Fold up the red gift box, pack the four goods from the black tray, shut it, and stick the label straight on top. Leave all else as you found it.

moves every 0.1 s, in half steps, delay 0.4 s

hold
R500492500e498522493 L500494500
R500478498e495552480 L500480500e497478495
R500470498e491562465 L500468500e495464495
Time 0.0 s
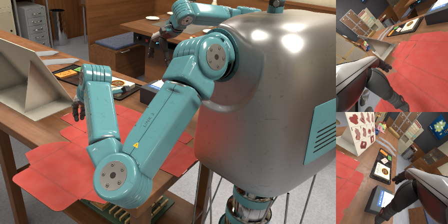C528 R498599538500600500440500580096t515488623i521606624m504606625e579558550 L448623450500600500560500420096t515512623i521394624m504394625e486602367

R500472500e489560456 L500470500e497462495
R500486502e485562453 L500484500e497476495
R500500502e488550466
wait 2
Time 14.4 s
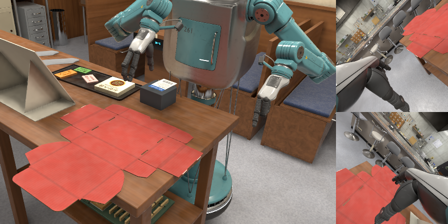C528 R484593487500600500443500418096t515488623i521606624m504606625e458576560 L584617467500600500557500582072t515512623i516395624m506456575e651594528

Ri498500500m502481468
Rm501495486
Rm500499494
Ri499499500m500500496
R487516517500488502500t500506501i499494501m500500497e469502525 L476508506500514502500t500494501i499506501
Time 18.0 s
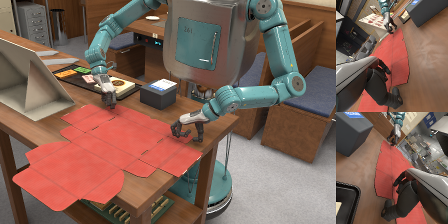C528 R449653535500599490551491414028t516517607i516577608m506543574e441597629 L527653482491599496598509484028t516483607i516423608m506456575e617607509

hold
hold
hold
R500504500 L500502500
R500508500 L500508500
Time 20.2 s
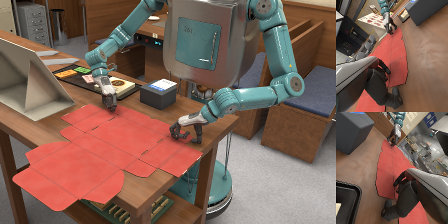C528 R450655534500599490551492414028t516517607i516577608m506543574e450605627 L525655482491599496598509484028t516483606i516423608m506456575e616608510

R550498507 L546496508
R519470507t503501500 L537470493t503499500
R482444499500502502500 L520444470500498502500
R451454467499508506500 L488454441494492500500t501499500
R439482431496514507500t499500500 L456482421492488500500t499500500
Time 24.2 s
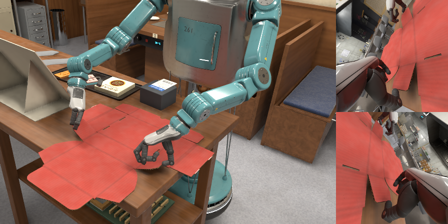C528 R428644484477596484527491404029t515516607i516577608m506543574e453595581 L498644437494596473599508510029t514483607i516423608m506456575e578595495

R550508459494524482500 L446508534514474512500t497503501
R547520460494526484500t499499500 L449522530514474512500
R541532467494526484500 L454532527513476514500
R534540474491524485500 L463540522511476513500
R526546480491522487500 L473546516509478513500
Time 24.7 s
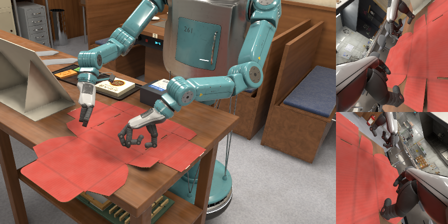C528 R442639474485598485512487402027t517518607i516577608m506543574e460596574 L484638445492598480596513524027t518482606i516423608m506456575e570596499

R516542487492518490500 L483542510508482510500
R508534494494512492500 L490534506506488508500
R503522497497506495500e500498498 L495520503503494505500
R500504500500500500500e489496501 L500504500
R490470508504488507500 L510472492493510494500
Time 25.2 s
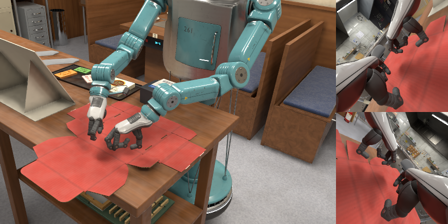C528 R451648467495598481489481403028t516517607i516577608m506543574e470598569 L473648451484598488587519546029t517483607i516423608m506456575e562598506

R479440517509478515500 L522440487487522486500
R471428526510472519500 L536428480486530484500
R460434535510470519500 L548434475486532484500
R447440546508470518500 L560440466487530484500
R440446557506472516500 L573446465489528487500
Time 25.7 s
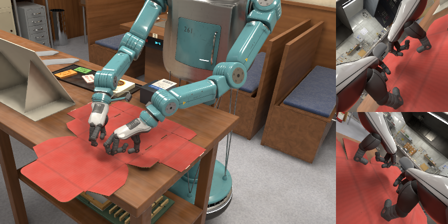C528 R451648467495598481490481402028t516517607i516577608m506543574e466597571 L474648451484598487587520545029t517483607i516423608m506456575e564598505

R452466576506474508500e453502556 L588464479494526490500
R468484593506476500500 L599484501501522494500
R482498603506478493500 L605500519509520498500
R489506607507480489500 L604506529513520499500
R491510607507482487500 L602510530513520497500
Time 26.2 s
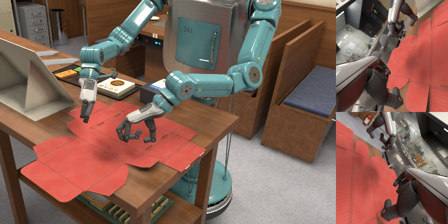C528 R438631479483597484518488402028t516517607i516577608m506543574e452595581 L489631443492597479598512519029t517483607i516423608m506456575e578595495

R492514605505482489500 L600514528513520497500
R486532595504480491500 L596532520513520499500
R480552586504480491500 L588552512511520499500
R475570574504480491500 L580570502509520498500
R473574563504482493500 L569572497507518498500
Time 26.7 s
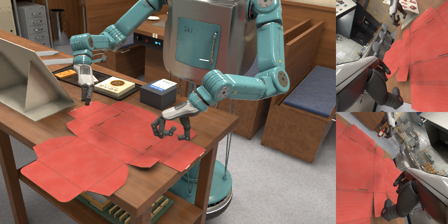C528 R434631503491599487534491406028t516517607i516577608m506543574e445598599 L513631449491599486600509503029t517483607i516423608m506456575e598598495

R482548539503488497500 L542548496504512499500
L515518500
R500502502
hold
hold
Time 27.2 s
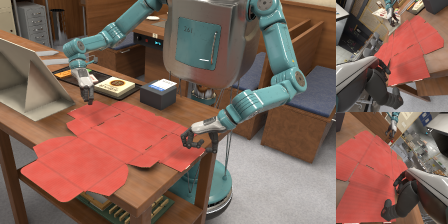C528 R429647526501599489550490414028t516517607i516577608m506543574e443599614 L537646452490599496598509485029t517483607i516423608m506456575e613600499

R486500459498512508500 L460500488494492500500
R471500420494522515500 L420500473487486501500
R464500400494526517500 L403500467485482500500
R462500399493528519500 L403500467485482500500
R463498402491530518500 L405498469485482500500
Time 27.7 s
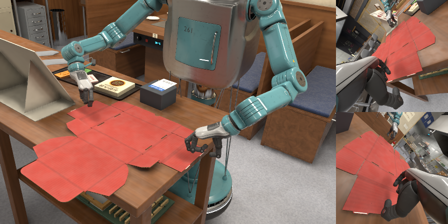C528 R427647524498599489548491413028t516517607i516577608m506543574e443599612 L534647451490599495599509486029t517483607i516423608m506456575e611600498

R468502407491526518500 L403498469485482502500
R481524437495516513500 L403500467483482502500
R497546472 L408504470485484500500
R506544493500502502500 L438524484489488501500
R507526496 L472546497
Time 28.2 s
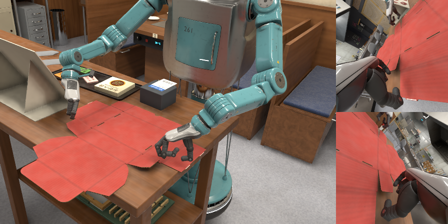C528 R417648498480597485527491404028t516517607i516577608m506543574e447597592 L509647442492598481600508500029t517483607i516423608m506456575e589599496

R513510491 L493546502
R518504488 L495526505500500500500
R520504485 L490512508
R520502487 L482502512
R517494490 L482502514
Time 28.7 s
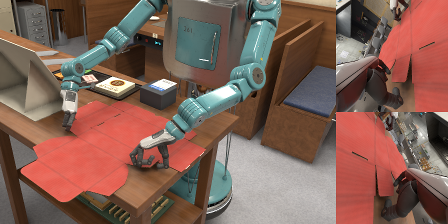C528 R418655494477596485525491404028t516517606i516577608m506543574e451597586 L496654438493596474599509508029t517483607i516423608m506456575e574596497

R510484494 L482500514
R505474495 L485492511
R508468494 L487484509
R510462492 L495474505
R518458488 L495468505
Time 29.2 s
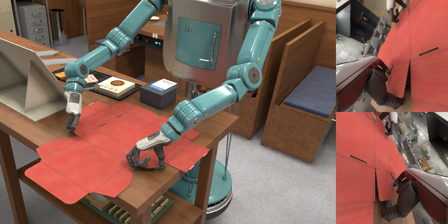C528 R422654491477596486525491404028t515517607i516577608m506543574e452598585 L492655440494596474599509508029t515484607i516423608m506456575e572596498

R525460482 L490462508
R528464478 L482460512
R520478485 L475460518
L472464520t500499500
L482478514
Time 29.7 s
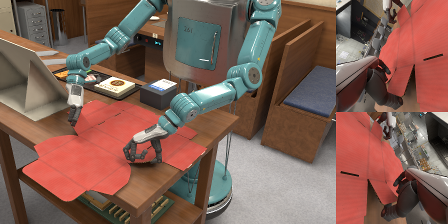C528 R426644489477596485525491404028t516517607i516577608m506543574e451597586 L490648442493596474599509508029t516483607i516423608m506456575e573596498

L493492504
hold
hold
L500500502
R508494492499506496500 L490494508503494503500
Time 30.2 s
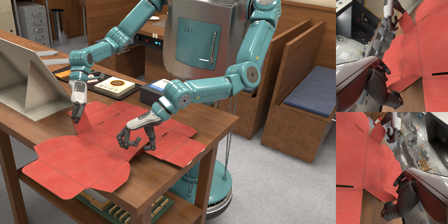C528 R428642487478596485525491404028t516517607i516577608m506543574e452597584 L485641446493596474599509508028t516483607i516423608m506456575e571595498

R524482477496516491500 L471484517509486506500
R540480465495522486500 L456482528513478507500
R547492460496524483500 L448492532514476510500
R547508460494524482500 L448508532514474510500t500500499
R544524464492526483500 L451524531514474512500
R537538468491526485500 L458536526511476513500
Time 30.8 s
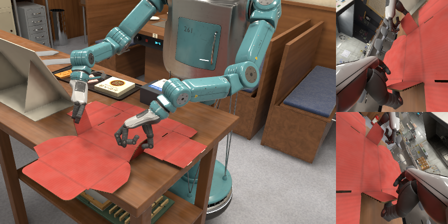C528 R430640485480597485520489403028t516517607i516577608m506543574e453597583 L482640448492597476599511512028t516483607i516423608m506456575e569595499

R529544474491524485500 L468544521511478513500t501501500e478502521
R519544482493520488500 L478546513510480511500e485498509
R511540490494514492500 L488540507506484508500e491498504
R505528495495510495500 L495528503505490505500e496498501
R502514499 L498514501t500501500e501498496
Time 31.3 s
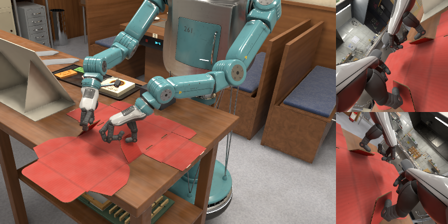C528 R443644474493598483493482402028t516517607i516577608m506543574e464600576 L468644456486598487591518538028t516482606i516423608m506456575e559596507

R495488505501494504500 L505486495496506499500e513494483
R486456513507482512500 L515454489490518491500e527490468
R476434523510474517500 L529434483487526486500
R465432530510470519500 L541432477486530484500
R453434540510470519500 L554436468486530484500
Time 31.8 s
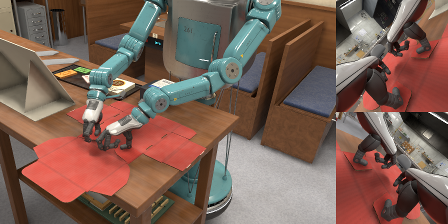C528 R446652472497598479482479404028t516517607i516577608m506543574e468601575 L465652458482598490585520548029t516483607i516423608m506456575e557595507

R441440551510472517500 L566442461487528486500t499500500
R446454567507474512500 L580454469490526489500
R462476585505476503500 L594474489498524493500e583510476
R479492600505478495500 L601492509505522495500
R489502607504480491500 L604502520511520499500
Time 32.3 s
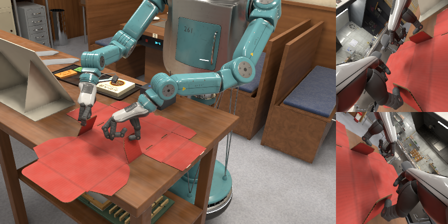C528 R438637479486598484506485401028t516517607i516577608m506543574e457598580 L474637452490598482595515526029t516484607i516423608m506456575e567592497

R494508606505480489500 L605506525513520499500
R496510606507480487500 L605510527513520497500
R491520601505480489500 L597522523513520497500
R485542591505480489500 L592542513511520499500
R479562581504480491500 L584560503509520498500
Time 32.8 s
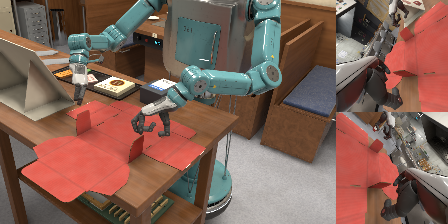C528 R429631501487598486527490404028t516517607i516577608m506543574e446598598 L498631451491598483599510506029t516484607i516423608m506456575e589594491

R476574570504480493500 L575574497509520498500
R479562550503486497500 L555562495506516500500
R490532524502494499500 L528532497
R497508505 L507508498
hold
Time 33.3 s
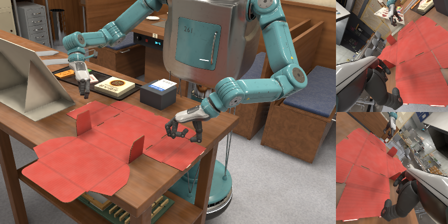C528 R425641528498599489545491411028t516517607i516577608m506543574e442599618 L525641457490599494599509487029t516484607i516423608m506456575e612596494

R500500500
R500504500 L500504502
R497528497500498500500 L502528507500498500500
R495550495500496500500 L503550511500496500500
R499544496500496500500 L501544511
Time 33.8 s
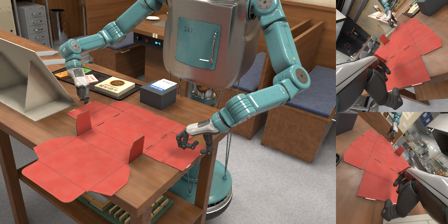C528 R423647533500599490549491413028t516517607i516577608m506543574e443599619 L530647456490599497598509482029t516484607i516423608m506456575e612596495

R503524495 L497524505
R507508496 L495510505
R510504494 L493506504
R512504493 L492504506
R515504489 L495504503
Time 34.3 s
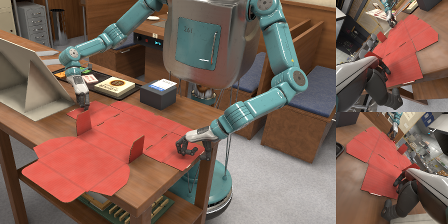C528 R423655532501599490551491414028t516517607i516577608m506543574e444601616 L531655458490599497598509483029t516484607i516423608m506456575e612599497

R521502481 L509504490
R533502469 L524504477
R539504462 L535504468t501500500
R536504464 L537504468t501499500
R517504482 L529502474i500498501
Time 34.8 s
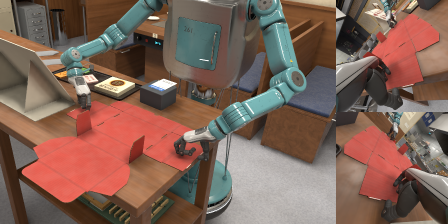C528 R426655530500599490551491414029t515516607i516577608m506543574e445602615 L530656458490599497598509483028t515484607i516424607m506456575e611599498

R498506501 L520500485500498498500i499498501
R490506508 L513500491
hold
hold
Li500501501
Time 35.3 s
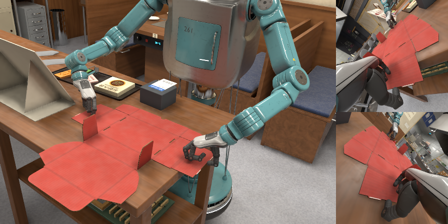C528 R431655524500599490551491414028t516517607i516577608m506543574e447603611 L537656452490599497598510483028t516483607i516422607m506456575e613598497

Rt500497501
R502504500 L496502501
R507504496t500496501 L490502506i500501500
R512504493 L485502511i500501500
R515504491 L482502514
R514506493 L487502511
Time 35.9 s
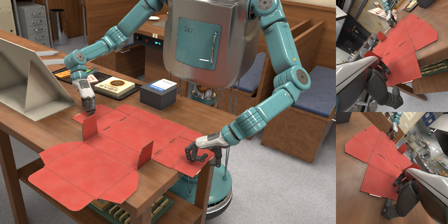C528 R430655524500599490551491414026t517519606i516577608m506543574e447603611 L538656451490599497598509484029t516483607i516422608m506456575e614597497

Rt501500499
R509500498493498494500t502501499 L492496506502502507500
R509490498483498487500t502502499 L493484504505502520500
R509476498473500483500t503503499 L495470505505500530500t501498498
R509462496470502482500t503504498 L494462507506498534500
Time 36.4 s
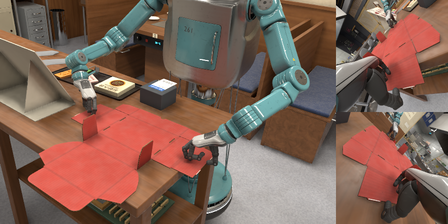C528 R432655523499599490551492414031t515514608i516577608m506543574e447603611 L536656453491599496598509484029t515484608i516424608m506456575e613598497

R515456491475502483500 L487456511505500528500t502497497
R522454485484500490500t503505497 L478454515504500517500t504496497
R535456478495500497500t504505497 L467454523502500507500
R545460470506500501500t504505498 L457460530501500496500t504497498
R556470461514500503500t504504498 L445470538501500488500t504498498
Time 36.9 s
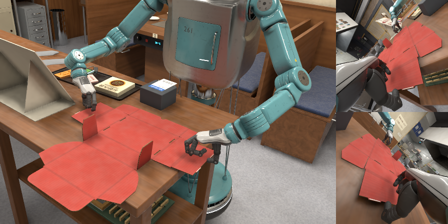C528 R432649523510596473549471418031t514514608i516577608m506543574e448605616 L535649453471596499595528485030t513485607i516423608m506456575e617600500

R563484456517500506500 L438482542499500481500t504500499
R548486467520500509500t502500500 L452484533498500477500t504501500
R515476489524500512500t502498500 L485476511497500472500t503503500
R506472526520502511500t501497501 L521472514495500478500t502503500
R524486566511502507500t498497501 L552486546497500489500t498503501
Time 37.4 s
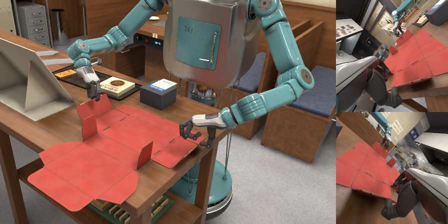C528 R440638518510596473549472418025t517520605i516577608m506543574e447603614 L528638458471596499595528484025t515480605i516423608m506456575e617598498

R549506589 L567506577t497502501
R559516593 L567516585
R551540573 L550540573
R540574537t499499500 L522574551
R524574512 L503574528
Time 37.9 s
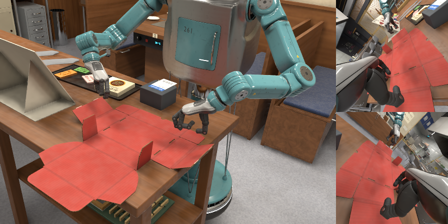C528 R448634524500599490551491414027t518518606i516577608m506543574e445601619 L530634468491599496598509484027t518482606i516423608m506456575e623593497

R510540501 L498542510
R502510500
hold
hold
R503526495 L496526499
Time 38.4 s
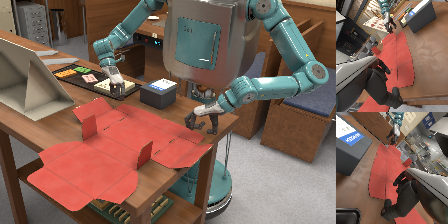C528 R458647536501599490551491414028t516517606i516577608m506543574e450605631 L538647482490599497598509484028t516483607i516423608m506456575e631596504

R506550493 L494550500
R508546494e521518491 L493546504
R505526495 L493526504
R510510494 L490510506
R512504493 L488504507
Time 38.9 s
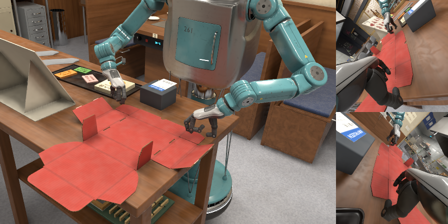C528 R459651536501599490551491414028t516517607i516577608m506543574e452606630 L537651482490599497598509484028t516483607i516423608m506456575e630598506

R515504489 L487502511
R513502489t501500500 L487502511
R512502493 L489502510
R510502494497500497500 L492502506501500502500
R509492496488500491500 L492492506504500516500
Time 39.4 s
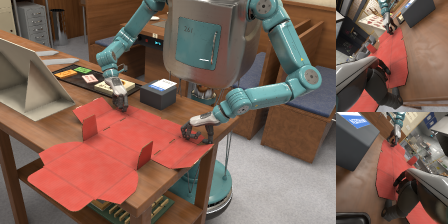C528 R461655534500599490551491414028t515517606i516577608m506543574e454608628 L535655483490599496598509484028t516483607i516423608m506456575e627600506

R509480498477500484500t503503499 L494478507508500527500t503497499
R509466496470500482500 L494466509508498533500t503496498
R512456495470500482500t504504498 L491456510506498533500
R519452488479502486500t504505498 L484452514504500524500t504495497e517492504
R527452484t504505498 L475452518503500513500t504495497
